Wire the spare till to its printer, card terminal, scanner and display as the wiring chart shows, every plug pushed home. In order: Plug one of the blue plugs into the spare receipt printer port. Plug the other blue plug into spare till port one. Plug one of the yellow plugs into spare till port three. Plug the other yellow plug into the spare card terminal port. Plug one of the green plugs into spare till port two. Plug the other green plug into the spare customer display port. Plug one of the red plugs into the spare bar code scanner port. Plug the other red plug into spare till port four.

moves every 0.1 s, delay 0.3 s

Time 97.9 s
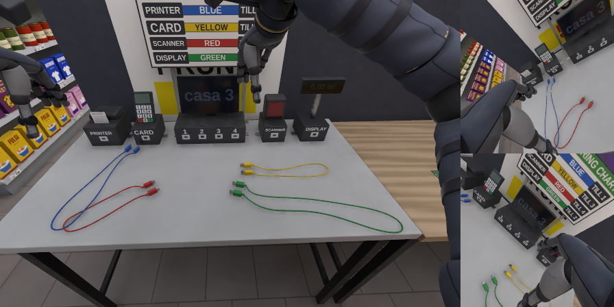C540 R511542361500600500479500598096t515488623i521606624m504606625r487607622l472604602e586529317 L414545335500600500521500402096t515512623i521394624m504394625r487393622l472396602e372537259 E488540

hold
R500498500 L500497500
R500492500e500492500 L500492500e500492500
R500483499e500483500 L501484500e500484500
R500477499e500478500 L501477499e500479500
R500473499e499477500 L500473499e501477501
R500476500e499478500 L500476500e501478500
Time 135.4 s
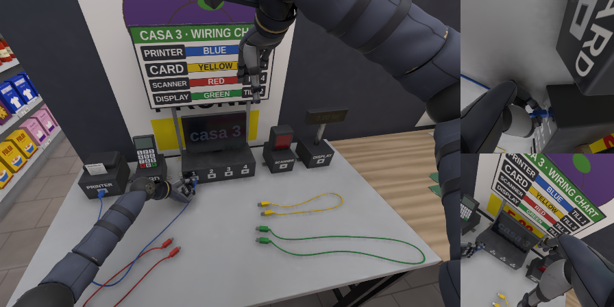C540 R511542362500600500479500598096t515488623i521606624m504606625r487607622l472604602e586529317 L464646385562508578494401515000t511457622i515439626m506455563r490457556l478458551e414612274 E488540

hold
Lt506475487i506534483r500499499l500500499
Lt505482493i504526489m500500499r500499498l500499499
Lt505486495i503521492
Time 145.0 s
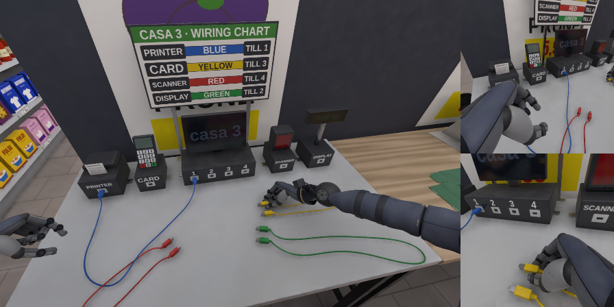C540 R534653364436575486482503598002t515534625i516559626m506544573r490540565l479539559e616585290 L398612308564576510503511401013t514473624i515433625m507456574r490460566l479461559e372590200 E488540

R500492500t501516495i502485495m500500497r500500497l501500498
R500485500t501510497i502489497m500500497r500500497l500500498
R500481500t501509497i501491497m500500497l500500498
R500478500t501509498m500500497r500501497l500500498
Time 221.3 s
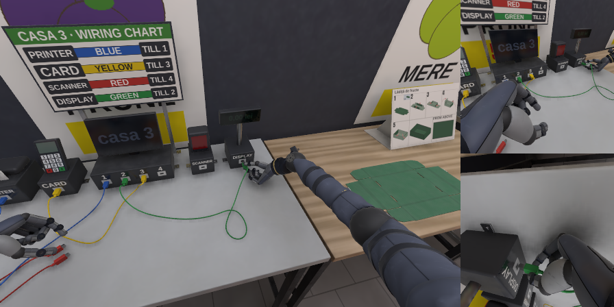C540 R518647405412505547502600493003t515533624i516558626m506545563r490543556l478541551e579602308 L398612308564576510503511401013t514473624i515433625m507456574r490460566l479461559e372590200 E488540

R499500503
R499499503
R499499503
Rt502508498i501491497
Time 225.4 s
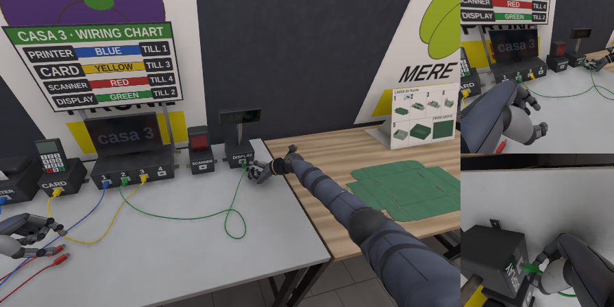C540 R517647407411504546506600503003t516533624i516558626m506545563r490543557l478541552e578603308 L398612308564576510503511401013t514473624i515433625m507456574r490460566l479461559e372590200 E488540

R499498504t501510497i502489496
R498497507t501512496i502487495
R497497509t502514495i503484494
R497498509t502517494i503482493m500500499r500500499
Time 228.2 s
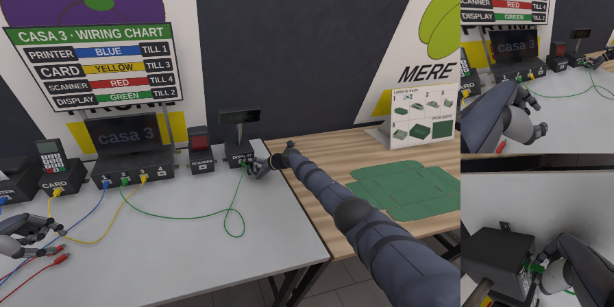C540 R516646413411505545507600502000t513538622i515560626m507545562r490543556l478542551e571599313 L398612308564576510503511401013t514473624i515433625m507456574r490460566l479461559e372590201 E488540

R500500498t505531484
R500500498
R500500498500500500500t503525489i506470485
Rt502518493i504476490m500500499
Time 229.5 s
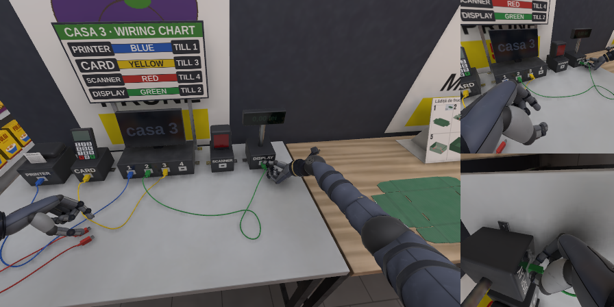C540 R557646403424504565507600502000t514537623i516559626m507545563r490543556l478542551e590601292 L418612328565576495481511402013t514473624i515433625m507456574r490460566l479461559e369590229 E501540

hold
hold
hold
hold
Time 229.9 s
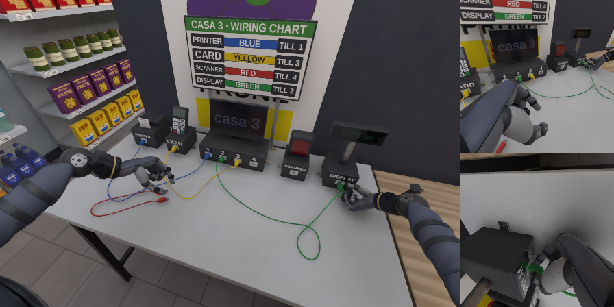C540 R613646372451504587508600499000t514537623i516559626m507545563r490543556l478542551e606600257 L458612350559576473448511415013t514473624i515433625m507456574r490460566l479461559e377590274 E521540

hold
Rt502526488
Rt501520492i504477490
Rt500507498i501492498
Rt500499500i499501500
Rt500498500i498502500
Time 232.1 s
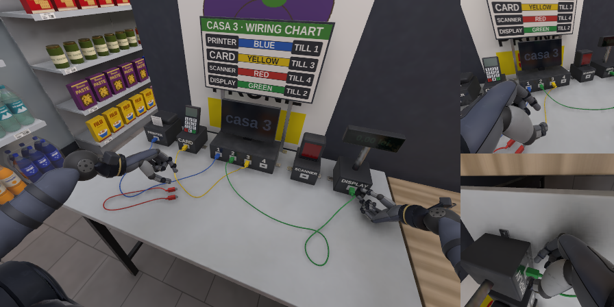C540 R621643364450503587509600501016t514526624i515569625m507544573r490540566l479539559e613600247 L452611360563577502474524407013t514473624i515433625m507456574r490460566l479461559e378595266 E522540

R498480473513488492500 L475520509495484499500
R498482470512488492500 L478524506493485500500
R497482469512489491500 L482526503491485499500
R497484468513490490500 L487527500490486498500
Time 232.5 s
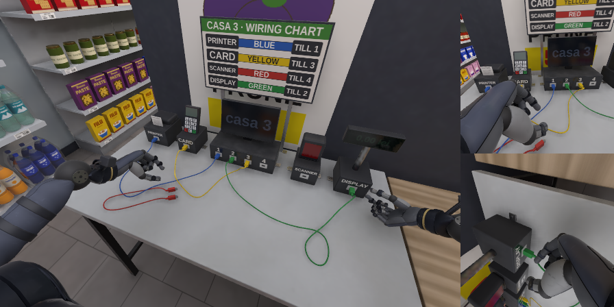C540 R620632353436496577518596520015t514526624i515568625m507543574r490540566l479539559e617602234 L440617366562577516498522402013t514473624i515433625m507456574r490460566l479461559e380598261 E522540

R498485467513490490500 L492528498489487498500
R498486467512490489500e506496468 L496526497490489498500
R498487468512491488500 L500522496492492499500
R498488468511491488500 L502519498495495499500
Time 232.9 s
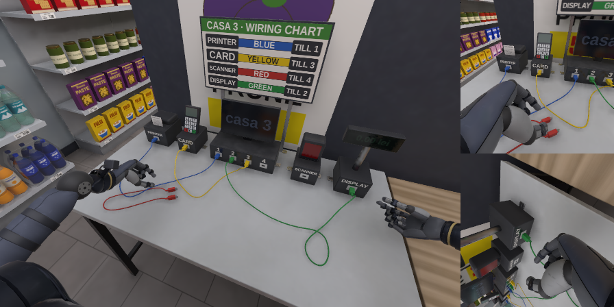C540 R618624339424493564527587541015t514526624i515568625m507543574r490540566l479539559e620602219 L432629367560578518520507402013t514473624i515433625m507456574r490460566l479461559e383603258 E522540

R498490468510491487500 L502516500498498500500
R498490470510492486500 L501510501
R498491471510492486500 L500503500
R498492472510492486500
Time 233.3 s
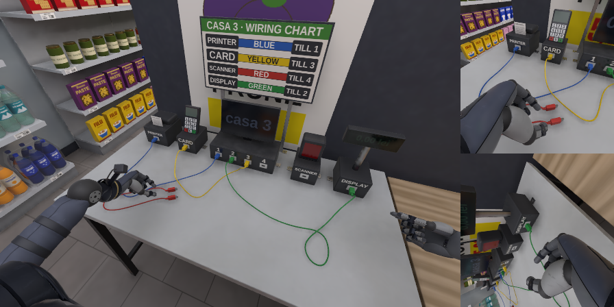C540 R617620326416497554534575557015t514526624i515568625m507543574r490540566l479539559e622600209 L432638366560579517530497405013t514473624i515433625m507456574r490460566l479461559e385606258 E522540

R498493474509492486500
R498493476508493485500
R498493477508493485500
R498494479508492485500
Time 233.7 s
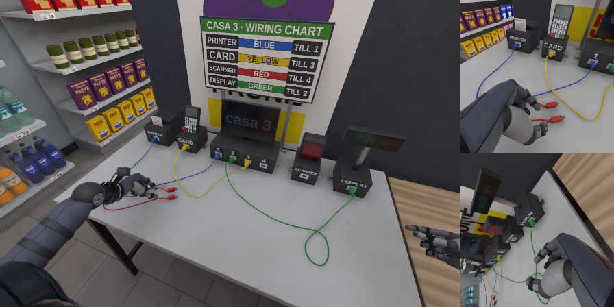C540 R615616311410512543542554573015t514526624i515568625m507543574r490540566l479539559e622596194 L432640366559579516531497405013t514473624i515433625m507456574r490460566l479461559e386607258 E522540

R498495480507492485500
R498496482507493484500
R498496484507493484500e499491486
R498496486506492484500
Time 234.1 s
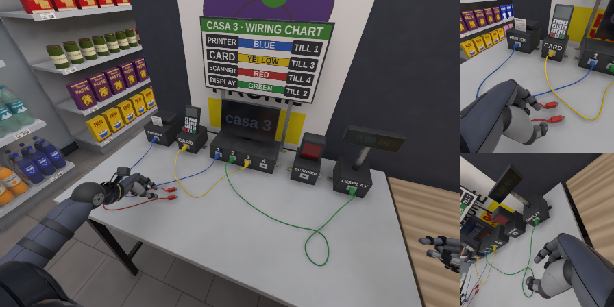C540 R614614300411528535544535583015t514526624i515568625m507543574r490540566l479539559e622592185 L432640366559579516530497405013t514473624i515433625m507456574r490460566l479461559e386607258 E522540

R498497487505492484500
R498498488505492484500
R498498490505492484500
R498498492505492484500
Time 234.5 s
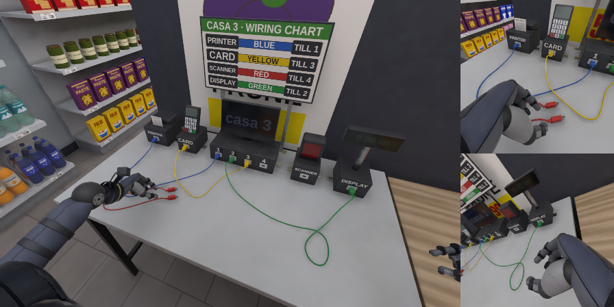C540 R614613293417547529540515590015t514526624i515568625m507543574r490540566l479539559e621588180 L432640366559579516530497405013t514473624i515433625m507456574r490460566l479461559e386607258 E522540

R498498494505492485500
R499499496504493486500
R499500498503494488500
R499500499503496491500
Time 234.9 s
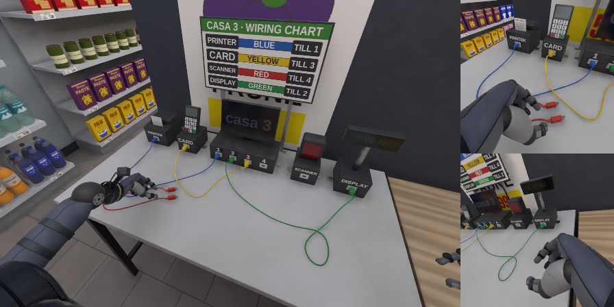C540 R613612289428565524531499595015t514526624i515568625m507543574r490540566l479539559e620588177 L432640366559579516530497405013t514473624i515433625m507456574r490460566l479461559e386607258 E522540

R499499500502497494500
hold
R500500500
R500500500500500500500
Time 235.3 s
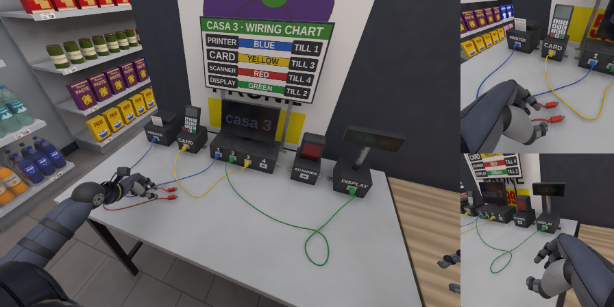C540 R613613288438575522522490597015t514526624i515568625m507543574r490540566l479539559e620587177 L432640366559579516530497405013t514473624i515433625m507456574r490460566l479461559e386607258 E522540

hold
L501501500
L504508503500502499500
L508515506500504497500
L512519508500505497500e502502511
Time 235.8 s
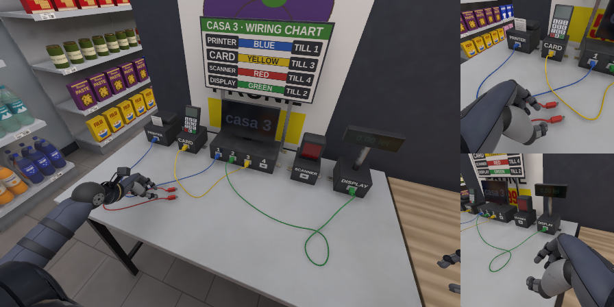C540 R613613288439576522521489597015t514526624i515568625m507543574r490540566l479539559e620587177 L432640366559579516530497405013t514473624i515433625m507456574r490460566l479461559e386607258 E522540

L515522507501504498500e505505511
L515519506501502499500
L512515503
L508510501
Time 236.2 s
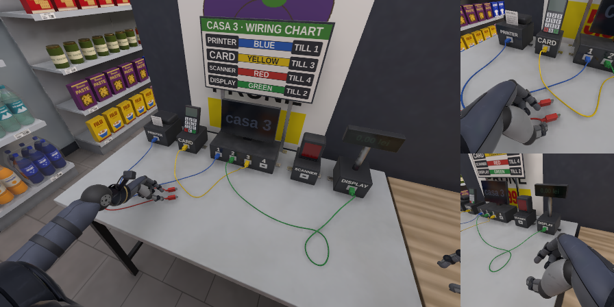C540 R613612288439576522521489597015t514526624i515568625m507543574r490540566l479539559e620587177 L438648369563576513524496403013t514473624i515433625m507456574r490460566l479461559e387609262 E522540

L506506501
L503503501
hold
hold
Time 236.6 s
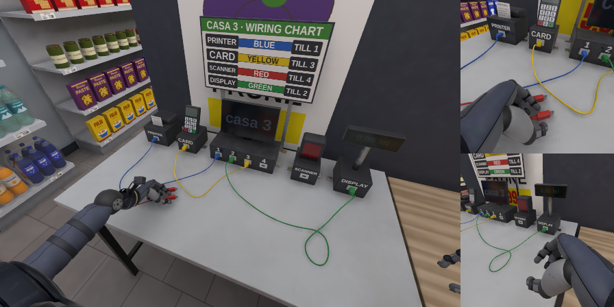C540 R613612288439576522521489597015t514526624i515568625m507543574r490540566l479539559e620587177 L442653370563576512523496403013t514473624i515433625m507456574r490460566l479461559e390612264 E522540

Lt500496500i500505500
hold
R500500500 Lt500496500i500506500
Lt501497500i501506500
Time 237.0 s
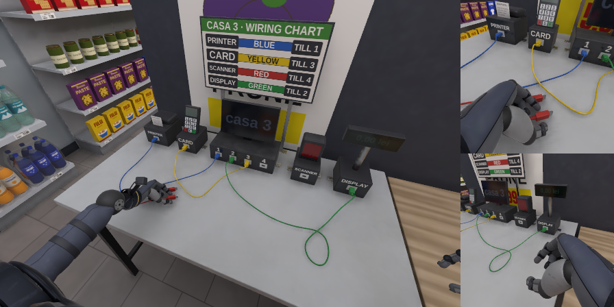C540 R613612288439576522521489597015t514526624i515568625m507543574r490540566l479539559e620587177 L442653370563576513524497403012t515472624i515434626m507456574r490460566l479461559e391612264 E522540

Lt501497500i501506500
Lt500497500i501506500
Lt500496500i501506500
Lt500499500i500502499
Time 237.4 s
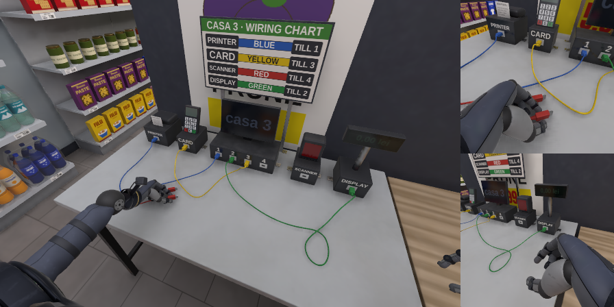C540 R613612288439576522521489597015t514526624i515568625m507543574r490540566l479539559e620587177 L442653370563576513524496403004t515468624i516442626m507456574r490460566l479461559e391612264 E522540

Lt501493498i501508497m500500499r500500498l500500499
Lt501488496i502512495m500500497r500500497l500500497
L500498500t500493497i501507497l501500497
L500494500t500494498i501507497m500500497r500500497
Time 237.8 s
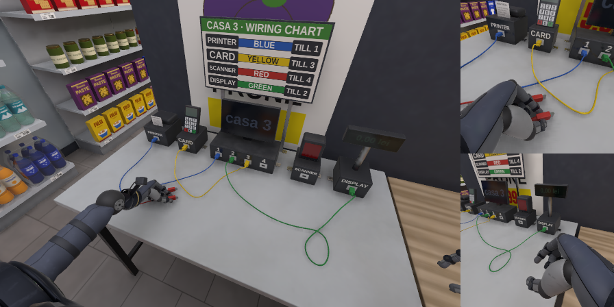C540 R613612288439576522521489597015t514526624i515568625m507543574r490540566l479539559e620587177 L442653370563576513524496403001t515467624i516444626m507456574r490460566l479461559e391612264 E522540

L500488500m500500497r500500497l501499498
L500483500i501507498m500500497l500500498
L499480500t501493498m500500497r500500497l500500498
L500478500m500500497l500500498
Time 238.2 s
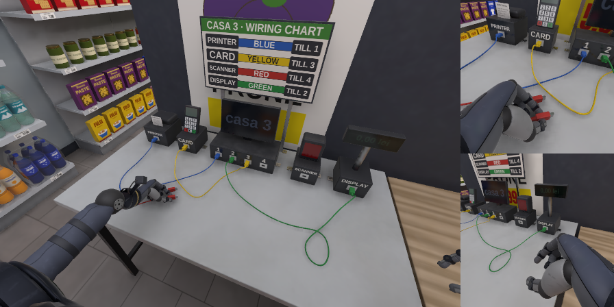C540 R613612288439576522521490597015t514526624i515568625m507543574r490540566l479539559e620587177 L442651370564576513524496403001t515466624i516445625m507456570r490460562l479461556e390611264 E522540

L500479500m500500497r500499497
L500482500
L500488500m500499498l500499499
L500495500
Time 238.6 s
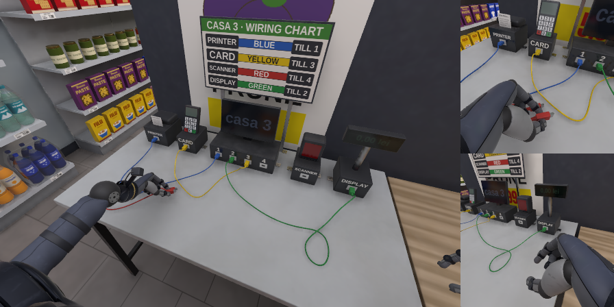C540 R613612288439576522521490597015t514526624i515568625m507543574r490540566l479539559e620587177 L442643370563576513524496403001t515466624i516445625m507456567r490460560l479460553e388609265 E522540

Lr500499499l500499499
hold
hold
L492481499501494495500t501492498i501508497m500500499r500499499l500499499
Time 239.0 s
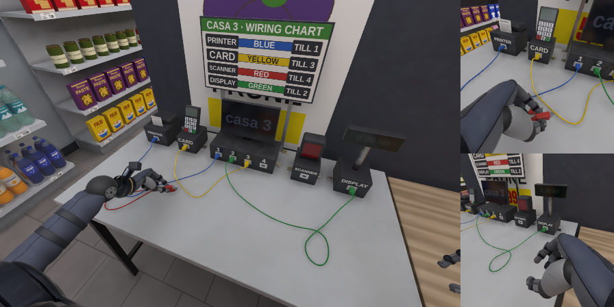C540 R613612288439576522521489597015t514526624i515568625m507543574r490540566l479539559e620587177 L442638370563576513524496403001t515466624i516445625m507455564r490459558l478459552e387608265 E522540

L485463498503487491500
L483457498504485490500t502491498i502509497r500499499
L482456499505485489500t502489497i502511496m500500499
L482455502505486489500t502486496i502513495
L482456503505486489500t502485495i502515494
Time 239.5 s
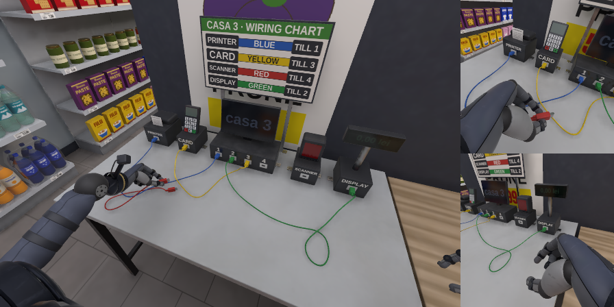C540 R613612288439576522521490597015t514526624i515568625m507543574r490540566l479539559e620587177 L438628370568570523535496407001t515466624i516445625m507455564r490458557l478458551e388609262 E522540

L482454504505487489500t501487496i502513495
L482452505505488488500t502485495i503515494
L483452506506488488500t501487496i502513495
L483452507506489488500t501492498i501509497r500499499e501499516
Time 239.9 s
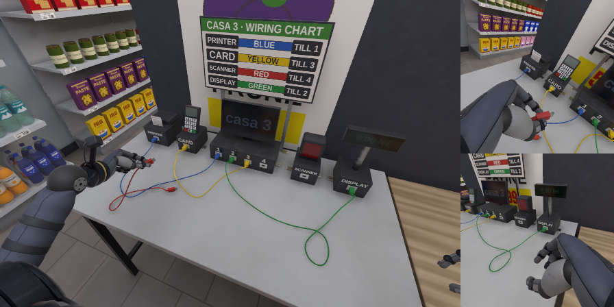C540 R613612288439576522521490597015t514526624i515568625m507543574r490540566l479539559e620587177 L429604372571553546556495418001t515466624i516445625m507455563r490458556l478458551e392613258 E522540

L484451508505491488500i501509497
L485451508505493488500
L486451508504494489500
L487450509504495489500
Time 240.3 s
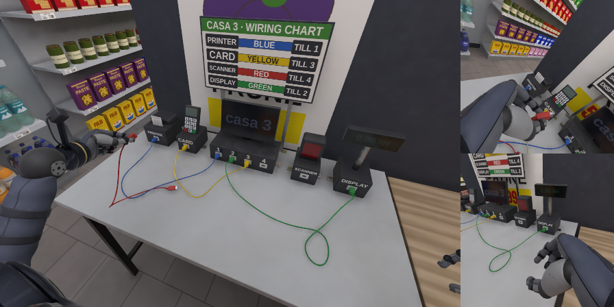C540 R613612288439576522521489597015t514526624i515568625m507543574r490540566l479539559e620587177 L421582375571536561568490427001t515466624i516445625m507455563r490457556l478458551e392613266 E522540

L488449509504497488500
L489450509503498488500t502489496i502511496e489477526
L490450509502499488500t502491497i502509497e487472524
L491449508502500488500t502489497i502511496e488469523
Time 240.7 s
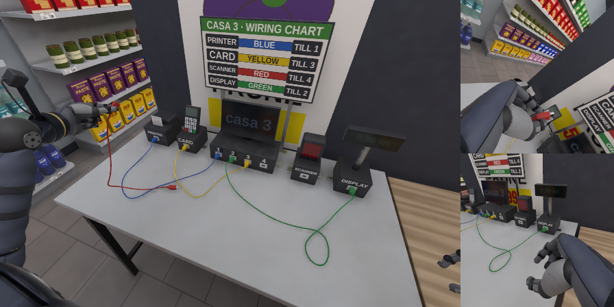C540 R613612288439576522521489597015t514526624i515568625m507543574r490540566l479539559e620587177 L415559379571519568570481431001t515466624i516445626m507455563r490457556l478458551e390607278 E522540

L493448508501502489500t502487496i502514495
L494449509500503489500t502485495i502516494
L495452508500503489500t502483494i503518493
L497455507500503489500t502481493i503519491
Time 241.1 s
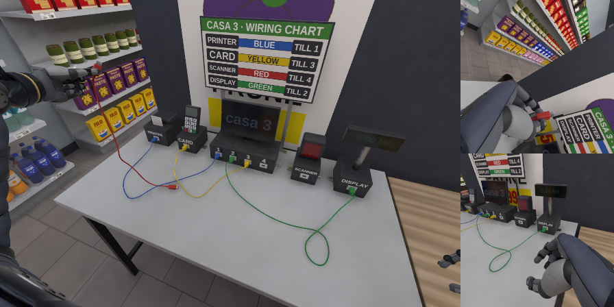C540 R613612288439576522521489597015t514526624i515568625m507543574r490540566l479539559e620587177 L412535383574504567565470430001t516465624i516445626m507455563r490457556l478458551e385593289 E522540

L498459505499503490500t503480493i504520491
L498462504499503491500
L499466504499503492500t506481493i496519491
L500471504498502494500
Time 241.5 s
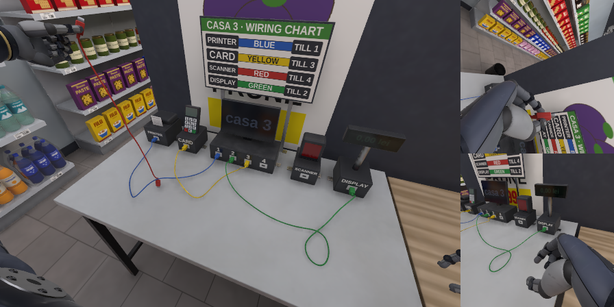C540 R613612288439576522521490597015t514526624i515568625m507543574r490540566l479539559e620587177 L410515387577493564556459428000t513464623i524447625m507455563r490457556l478458551e380576294 E522540

L500477503499502495500t507480492i504519491
L500483502499502496500t505486495i500513494
L500491501t505492497i501508497
hold
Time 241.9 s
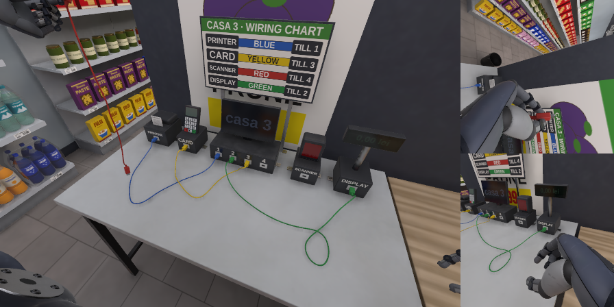C540 R613612288439576522521489597015t514526624i515568625m507543574r490540566l479539559e620587177 L410503388578487561550453427000t514465624i518446626m507455563r490457556l478458551e376564293 E522540

Lt501492498
Li501509497
hold
hold
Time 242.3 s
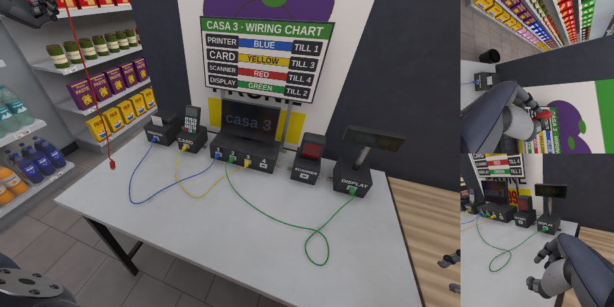C540 R613612288439576522521489597015t514526624i515568625m507543574r490540566l479539559e620587177 L410499389578485560547451427001t517466624i517444626m507455563r490457556l478458551e375557291 E522540

hold
hold
hold
hold
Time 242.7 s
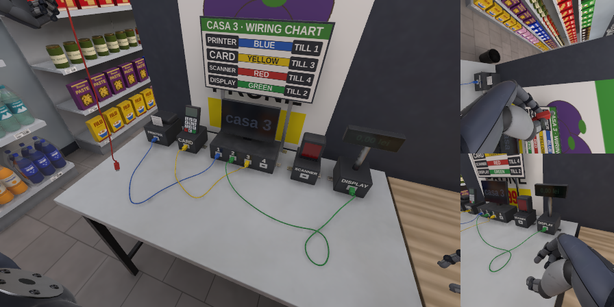C540 R613612288439576522521489597015t514526624i515568625m507543574r490540566l479539559e620587177 L410499389578485560547451427001t517466624i516444626m507455563r490457556l478458551e375557291 E522540

hold
hold
hold
hold
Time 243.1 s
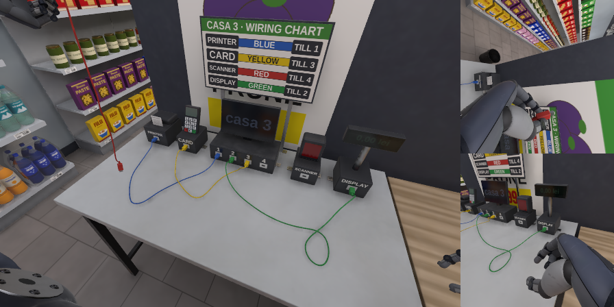C540 R613612288439576522521490597015t514526624i515568625m507543574r490540566l479539559e620587177 L410499389578486560547451427001t517466624i516444626m507455563r490457556l478458551e375557291 E522540

hold
hold
hold
hold
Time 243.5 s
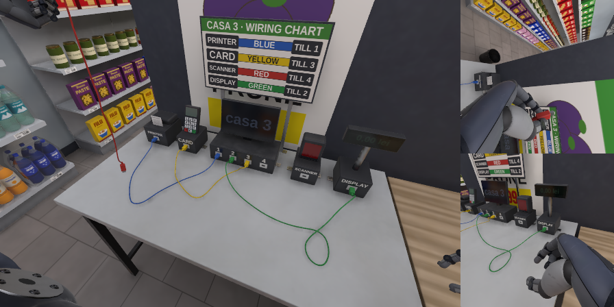C540 R613612288439576522521490597015t514526624i515568625m507543574r490540566l479539559e620587177 L410499389578486560547451427001t517466624i516444626m507455563r490457556l478458551e375557291 E522540

hold
Lt500491497
hold
hold
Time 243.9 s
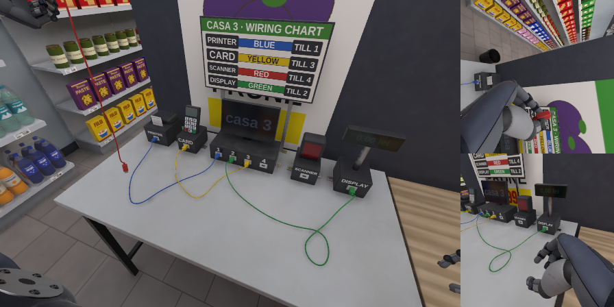C540 R613612288439576522521490597015t514526624i515568625m507543574r490540566l479539559e620587177 L410499389578486560547451427001t517466624i516444626m507455563r490457556l478458551e375557291 E522540

hold
hold
hold
hold
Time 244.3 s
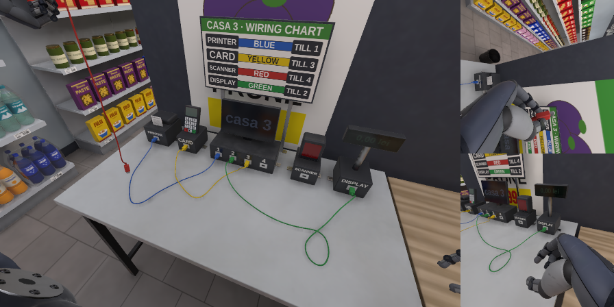C540 R613612288439576522521490597015t514526624i515568625m507543574r490540566l479539559e620587177 L410499389578486560547451427001t516465624i516444626m507455563r490457556l478458551e375557291 E522540

hold
hold
hold
hold
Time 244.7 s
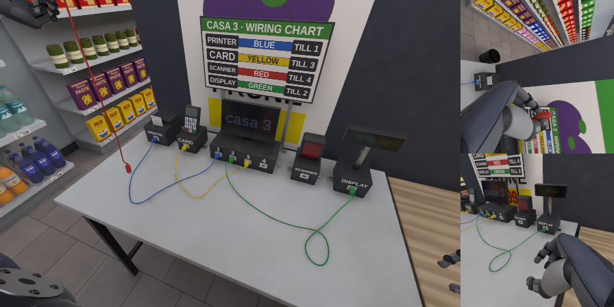C540 R613612288439576522521490597015t514526624i515568625m507543574r490540566l479539559e620587177 L410499389578486560547451427001t516465624i516444626m507455563r490457556l478458551e375557291 E522540

hold
hold
hold
hold
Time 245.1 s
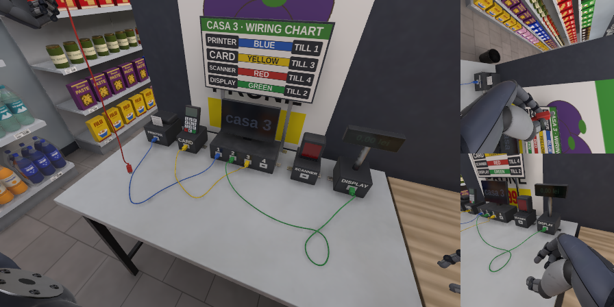C540 R613612288439576522521490597015t514526624i515568625m507543574r490540566l479539559e620587177 L410499389578486560547451427001t515465624i516444626m507455563r490457556l478458551e375557291 E522540

hold
hold
hold
hold
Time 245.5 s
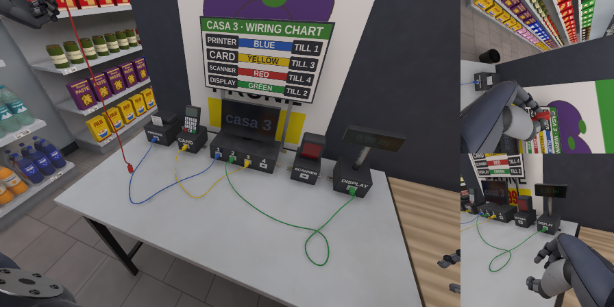C540 R613612288439576522521490597015t514526624i515568625m507543574r490540566l479539559e620587177 L410499389578486560547451427001t515465624i516444626m507455563r490457556l478458551e375557291 E522540

hold
hold
hold
hold
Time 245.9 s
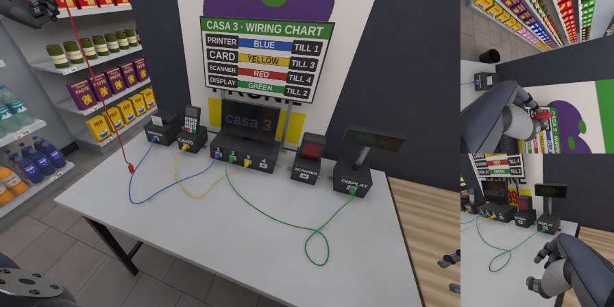C540 R613612288439576522521490597015t514526624i515568625m507543574r490540566l479539559e620587177 L410499389578486560547451427001t515465624i516444626m507455563r490457556l478458551e375557291 E522540

hold
hold
hold
hold
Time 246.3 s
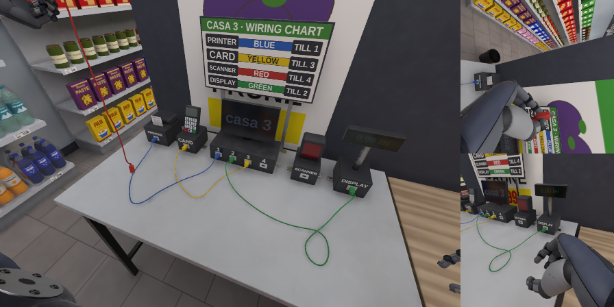C540 R613612288439576522521490597015t514526624i515568625m507543574r490540566l479539559e620587177 L410499389578486560547451427001t515465624i516444626m507455563r490457556l478458551e375557291 E522540

hold
hold
hold
hold
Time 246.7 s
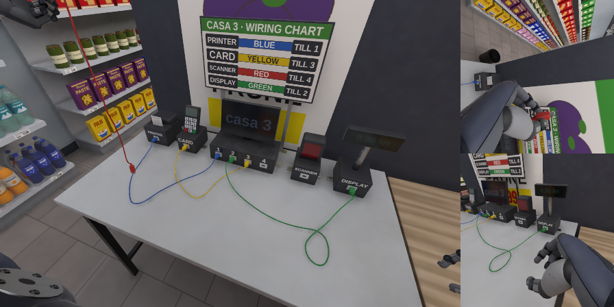C540 R613612288439576522521490597015t514526624i515568625m507543574r490540566l479539559e620587177 L410499389578486560547451427001t515465624i516444626m507455563r490457556l478458551e375557291 E522540

hold
hold
hold
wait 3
Lt501492498
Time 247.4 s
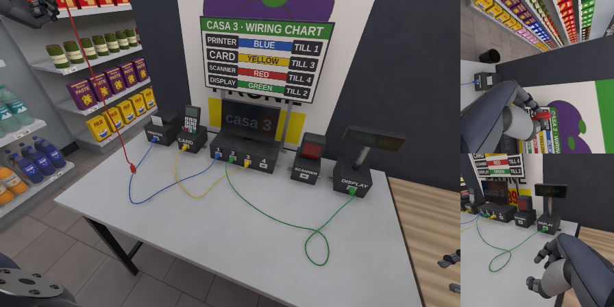C540 R613612288439576522521490597015t514526624i515568625m507543574r490540566l479539559e620587177 L410499389578486560547451427001t515465624i516444626m507455563r490457556l478458551e375557291 E522540

hold
hold
hold
L511499491500505498500e504511507
L524499482501510497500t500493498e506518509
